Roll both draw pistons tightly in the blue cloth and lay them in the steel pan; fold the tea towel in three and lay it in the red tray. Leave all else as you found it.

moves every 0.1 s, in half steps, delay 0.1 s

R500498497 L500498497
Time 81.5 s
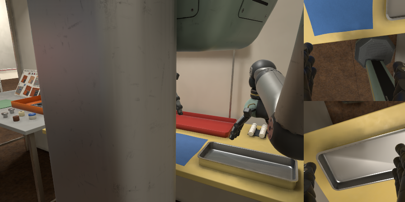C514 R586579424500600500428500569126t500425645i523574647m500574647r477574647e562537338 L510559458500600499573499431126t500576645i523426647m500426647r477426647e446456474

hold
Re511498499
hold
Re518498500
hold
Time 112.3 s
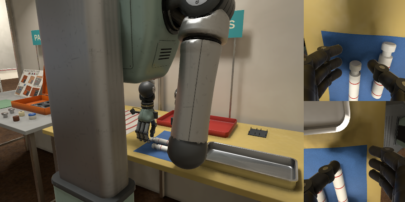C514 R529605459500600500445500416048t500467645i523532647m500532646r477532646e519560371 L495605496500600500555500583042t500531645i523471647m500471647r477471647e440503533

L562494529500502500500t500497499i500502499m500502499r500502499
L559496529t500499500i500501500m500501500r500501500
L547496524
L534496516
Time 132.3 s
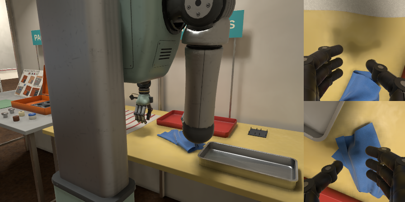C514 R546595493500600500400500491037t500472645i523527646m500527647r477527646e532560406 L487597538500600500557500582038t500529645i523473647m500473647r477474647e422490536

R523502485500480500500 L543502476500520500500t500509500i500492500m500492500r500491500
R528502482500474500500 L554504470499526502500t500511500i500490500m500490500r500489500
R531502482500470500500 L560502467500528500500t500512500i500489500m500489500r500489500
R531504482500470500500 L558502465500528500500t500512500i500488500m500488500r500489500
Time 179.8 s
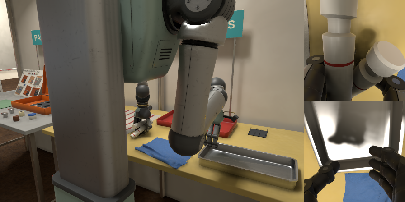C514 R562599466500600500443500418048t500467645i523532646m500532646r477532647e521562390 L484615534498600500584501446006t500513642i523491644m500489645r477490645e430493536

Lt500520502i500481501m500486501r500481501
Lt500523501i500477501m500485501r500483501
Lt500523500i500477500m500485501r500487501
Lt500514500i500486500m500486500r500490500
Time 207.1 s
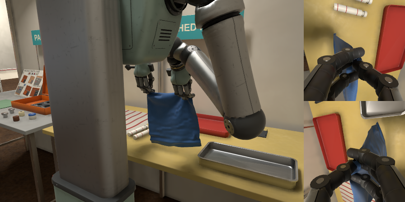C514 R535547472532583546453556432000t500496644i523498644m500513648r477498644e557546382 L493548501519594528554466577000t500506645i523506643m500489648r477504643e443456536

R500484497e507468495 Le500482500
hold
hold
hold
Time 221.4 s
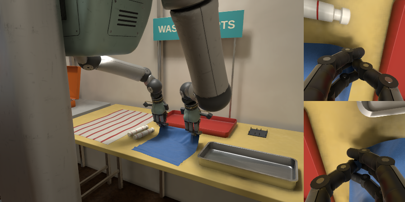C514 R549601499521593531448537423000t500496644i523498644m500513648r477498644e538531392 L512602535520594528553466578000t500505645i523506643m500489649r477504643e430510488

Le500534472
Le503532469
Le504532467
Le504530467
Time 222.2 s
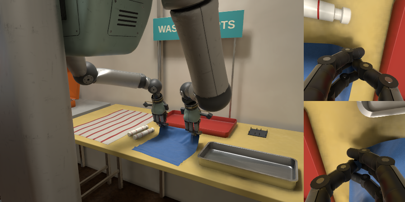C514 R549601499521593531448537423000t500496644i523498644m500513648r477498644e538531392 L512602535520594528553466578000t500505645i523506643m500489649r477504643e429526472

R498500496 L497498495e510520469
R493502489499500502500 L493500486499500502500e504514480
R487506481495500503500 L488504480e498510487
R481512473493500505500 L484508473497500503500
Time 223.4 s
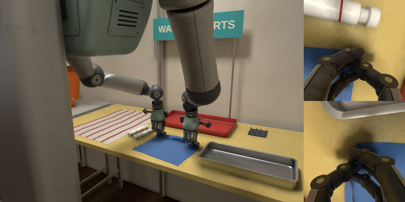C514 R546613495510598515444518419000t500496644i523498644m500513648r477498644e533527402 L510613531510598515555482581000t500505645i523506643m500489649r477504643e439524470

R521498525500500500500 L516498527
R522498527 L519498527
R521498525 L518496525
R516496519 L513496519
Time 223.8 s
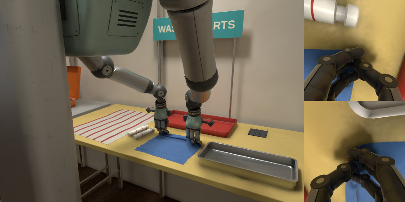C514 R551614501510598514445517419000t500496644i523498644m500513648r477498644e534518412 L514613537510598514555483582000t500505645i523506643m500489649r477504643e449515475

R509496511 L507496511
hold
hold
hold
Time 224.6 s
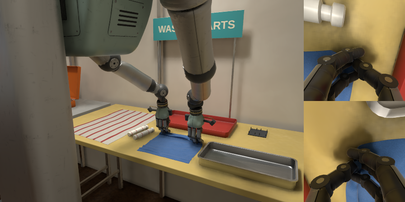C514 R552613503510598514445518419000t500496644i523498644m500513648r477498644e534515415 L515614539510598515555482582000t500505645i523506643m500489649r477504643e453511477

hold
hold
R498482496501500498500e499512486 L497478495501500498500
R498464496505500497500 L494458492504500495500
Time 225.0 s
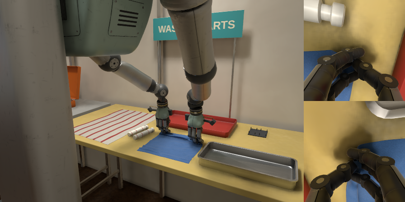C514 R552612503511598515445518419000t500496644i523498644m500513648r477498644e534517413 L515612539510598515555482581000t500505645i523506643m500489649r477504643e451513477

R498444493507500495500 L490438487507500495500
R497428495510500495500 L490420484510500495500
R498424496511500493500 L493412486512500492500e451538477
R501426498512500492500 L495414490512500492500e464530477
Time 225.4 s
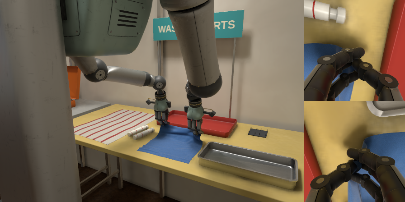C514 R552598503515597521445526420000t500496644i523498644m500513648r477498644e536525402 L514596537515596522554474580000t500505645i523506643m500489649r477504643e436524472

R503426505513500490500 L498416496513500490500e470522483
R507424511515500489500 L500414500517500489500
R510424513515500489500 L502418501519500487500
R510422513516500490500 L502414504520500486500
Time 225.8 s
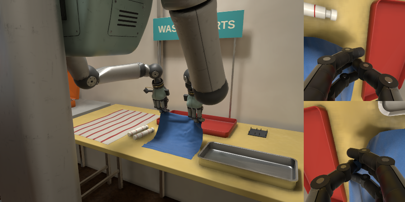C514 R554582505522592532448539424000t500496644i523498644m500513648r477498644e539528397 L514578537523591534551459576000t500505645i523506643m500489649r477504643e429529469

R510426513516500490500 L503416505519500487500
R510428516516500487500 L508418506517500489500
R513426519515500489500 L511416512517500489500
R514426520516500490500 L514416514516500487500e499494510
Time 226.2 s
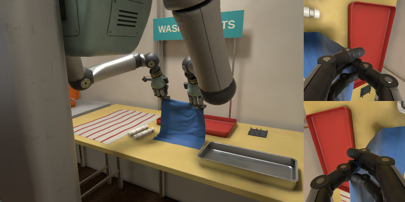C514 R556566509529586542452551429000t500496644i523498644m500513648r477498644e543526396 L515560539531583546547445569000t500505645i523506643m500489649r477504643e424529470

R514430520515500492500 L513418516515500489500e502492510
R514432517513500490500 L512422513515500492500e501488517
R511442515512500492500 L508434512512500492500
R508460509508500494500 L506454508509500492500
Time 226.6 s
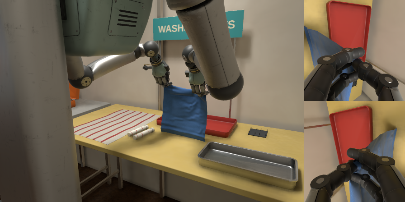C514 R559553513534580550455560434000t500496644i523498644m500513648r477498644e547524396 L518546543536577553543436564000t500505645i523506643m500489649r477504643e424528471

R503478505 L503474503
R500492500 L501490498
hold
hold
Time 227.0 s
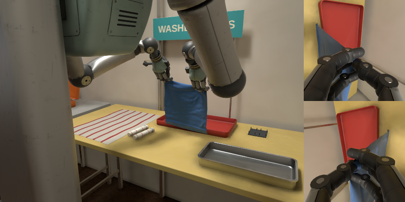C514 R560549515536578552456563436000t500496644i523498644m500513648r477498644e549522397 L519541544538574555541433562000t500505645i523506643m500489649r477504643e424527473

hold
hold
hold
R498500499
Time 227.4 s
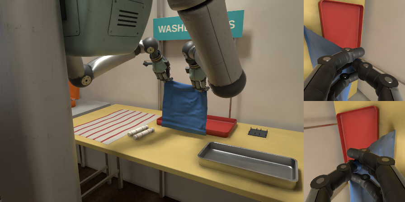C514 R560550515536578552456563436000t500496644i523498644m500513648r477498644e549522397 L519541544538574555541433562000t500505645i523506643m500489649r477504643e424527473

hold
hold
hold
hold
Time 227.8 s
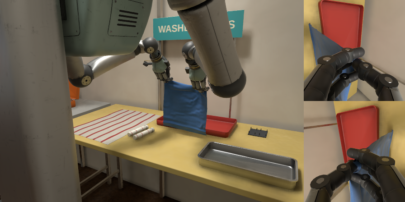C514 R560550515536578552456563436000t500496644i523498644m500513648r477498644e549522397 L519541544538574555541433562000t500505645i523506643m500489649r477504643e424527473

hold
hold
hold
hold
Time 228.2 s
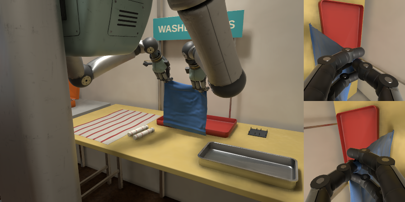C514 R560550515536578552456563436000t500496644i523498644m500513648r477498644e549522397 L519541544538574555541433562000t500505645i523506643m500489649r477504643e424527473

hold
hold
hold
hold
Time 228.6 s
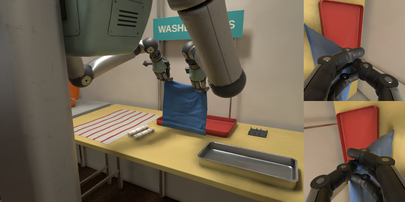C514 R560550515536578552456563436000t500496644i523498644m500513648r477498644e549522397 L519541544538574555541433562000t500505645i523506643m500489649r477504643e424527473

hold
hold
hold
hold
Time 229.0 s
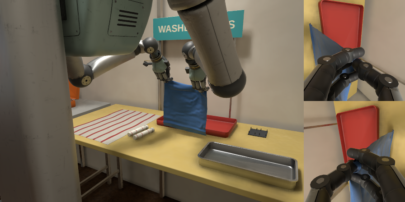C514 R560550515536578552456563436000t500496644i523498644m500513648r477498644e549522397 L519541544538574555541433562000t500505645i523506643m500489649r477504643e424527473

hold
hold
hold
hold
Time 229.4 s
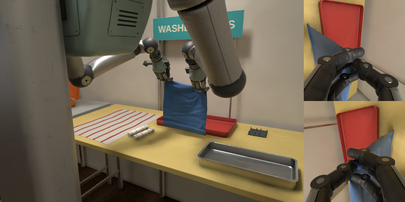C514 R560550515536578552456563436000t500496644i523498644m500513648r477498644e549522397 L519541544538574555541433562000t500505645i523506643m500489649r477504643e424527473

hold
hold
R507510495499500502500 L504510495
R511524491497500503500 L508524491499500502500
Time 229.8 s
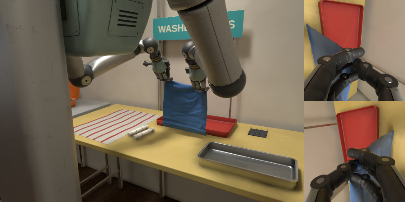C514 R561551515535578551456562435000t500496644i523498644m500513648r477498644e549522397 L519542543538574555541433562000t500505645i523506643m500489649r477504643e424526473

R504542480493500505500e485514490 L502540479495500506500
R494552466489500507500e476522485 L494548466491502508500
R481552455488500508500e476524482 L482552456488502508500
R473548451488500508500 L472550450488500508500
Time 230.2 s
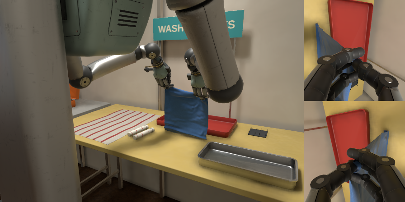C514 R560561508531583546453555431000t500496644i523498644m500513648r477498644e545527393 L518553537534579550545439566000t500505645i523506643m500489649r477504643e423529469

R469546453488500508500 L469546450488500508500
R468548454488500508500 L468550452488500508500
R469546456488500508500 L469550453488500508500
R471546454488500508500 L468550452488500508500
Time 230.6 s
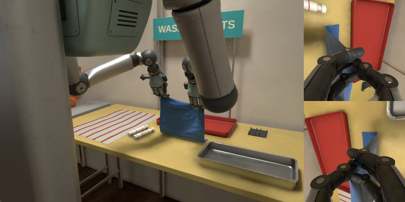C514 R553572499526589538450546427000t500496644i523498644m500513648r477498644e540532388 L511564527530585543548448570000t500505645i523506643m500489649r477504643e421534460

R471544454488500508500 L469548450489500507500
R471546454488500508500 L467548449488500508500
R472542458491500508500 L468548452489500509500
R472542458488500508500 L469550453487500510500
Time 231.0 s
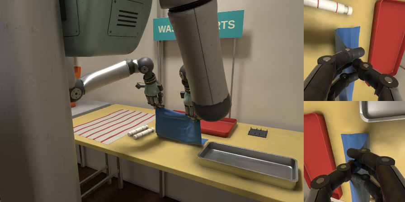C514 R547582489521593530448537423000t500496644i523498644m500513648r477498644e534536383 L504575516525590535551457575000t500505645i523506643m500489649r477504643e419538452

R474540462488500508500 L469548456487500510500
R473540464488500508500 L469550453485500511500
R474540462488500508500 L468550452485500511500
R473540461488500508500 L470550451487500510500
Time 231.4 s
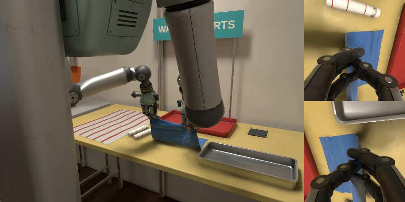C514 R541591481515596522446526420000t500497644i523498644m500513648r477498644e529538380 L498586507518595525554469578000t500505645i523506643m500489649r477504643e419541443

R474540460488500508500 L469550453487500510500
R475538461488500508500 L469548453485500511500e500508463
R473538461488500508500 L469548453483500511500e507508464
R473538461488500508500 L468550452483500511500e505506470
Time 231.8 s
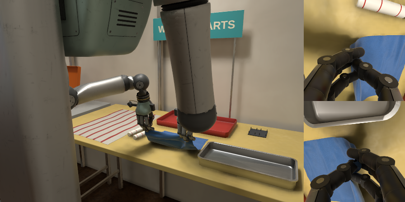C514 R535600473509599513445516418000t500497644i523498644m500513648r477498644e524540377 L491597496510598514556483581000t500505645i523506643m500489649r477504643e419543435

R475538461487500510500 L469548453485500511500e500504479
R475536461487500510500 L471548454485500511500
R477532465489500507500 L473540461488500508500
R480530470490500505500 L476534464489500507500
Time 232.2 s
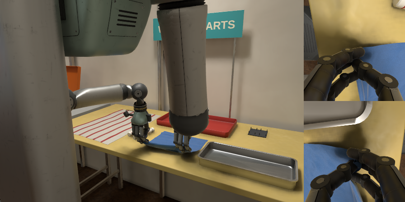C514 R530608465502600504444504417000t500497644i523498644m500513648r477498644e519541375 L484608487503600503556496582000t500505645i523506643m500489649r477504643e418543431

R485522477493502505500t500510495 L481524473
R489514483 L487516481497500503500
R495508490499500502500 L493508489
R498502496 L500502494
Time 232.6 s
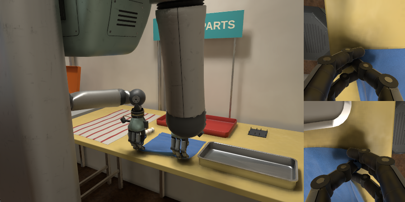C514 R527612461500600500443500417000t500497644i523498644m500514648r477498644e518541374 L481612483500600500556499583000t500505645i523506643m500489649r477504643e416543429

R500498500
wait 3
Rt500508496i500501501m500489496r500501501 Lt500489494i500499501m500513495r500499501
R498500496t500499498i500509502m500496497r500509502 L497498497t500499497i500489502m500505496r500490502
R497500495t500485501i500520503m500505498r500517502 L497500495t500513500i500477504m500494498r500484503
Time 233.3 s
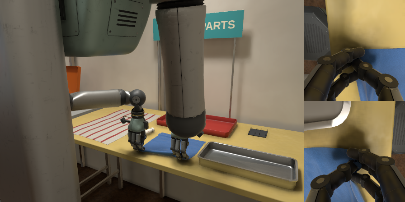C514 R527612461500600500444500417000t500497644i523498644m500514648r477499644e518541374 L481612483500600500556499583000t500505645i523506644m500489649r477503644e416543429

R497500495t500479502i500517502m500509499r500521502 L497500495t500519500i500474502m500488498r500480502
R497500495t500480502i500517501m500510500r500517501 L497500495t500519501i500481501m500487499r500483501
R497500495t500488500 Lt500512501i500489500m500492500r500487501
R497500495t500495500 L497500495
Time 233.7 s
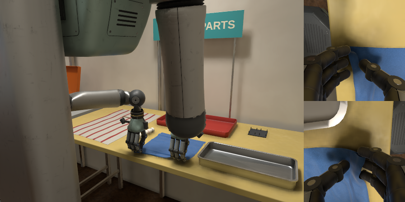C514 R527612460500600500444500417025t500478645i523519647m500521647r477520646e518542373 L481612482500600500557499582025t500521645i523480646m500479646r477483646e415544429

R497500495 L497500495t500502500
R495500490 L495500493
R492500488 L495500490
R487500481 L490500487
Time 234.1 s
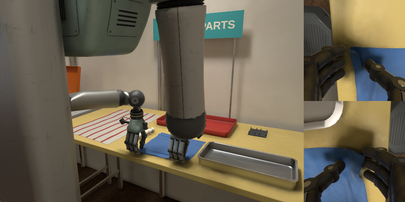C514 R526613459500600500444500417030t500476645i523523647m500523647r477522646e517542372 L480612481500600501557499583030t500525645i523477647m500477646r477477647e414544428

R484500476 L489500483
R484500473 L487500481
R482500472 L489500483
R482500475 L489500483
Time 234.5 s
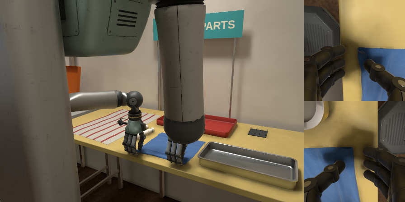C514 R523613454500600500444500417030t500475645i523523647m500523647r477523646e516543366 L478613478500600501556499583030t500525645i523477647m500477646r477477647e412544425

R482500475 L489498483
R487492476 L487490484
R491482477 L486482488
R499466483501500498500 L487468497
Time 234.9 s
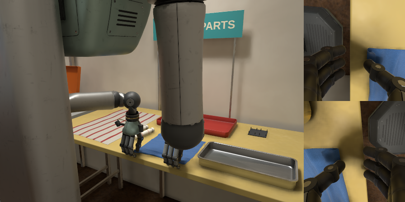C514 R520612449500600500444500417030t500475645i523523647m500523647r477523646e513544361 L475611474500600501557499582030t500525645i523477647m500477646r477477647e410544421

R508454488 L488456505501500498500
R519446490504500495500 L485448518505500497500
R523446491507500495500e486502480 L482444527507500495500
R522452492507500495500 L484452525507500495500
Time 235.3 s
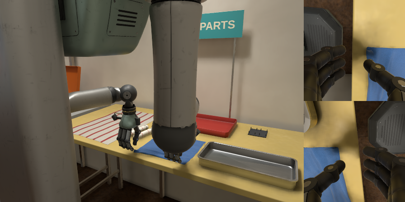C514 R521603447502600502444503417030t500475645i523523647m500523647r477523646e509544359 L473603476502600502556497582030t500525645i523477647m500477646r477477647e415543414

R515466494505500497500 L489466519
R508480496 L492482512503500500500
hold
hold
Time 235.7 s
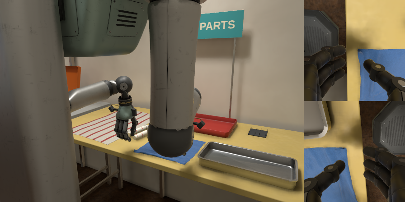C514 R525596446504600506444507418030t500475645i523523647m500523647r477523646e507544356 L470596481505600506556493582030t500525645i523477647m500477646r477477647e421543410

hold
hold
L500498497e485500503
Le477502502
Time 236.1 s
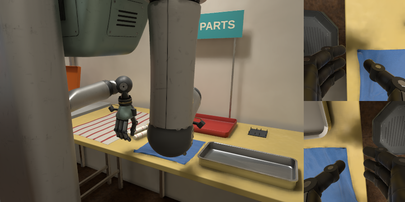C514 R525596446504600506444507418030t500475645i523523647m500523647r477523646e507544356 L470596481504600506556493582030t500525645i523477647m500477646r477477647e421543410

hold
hold
hold
hold
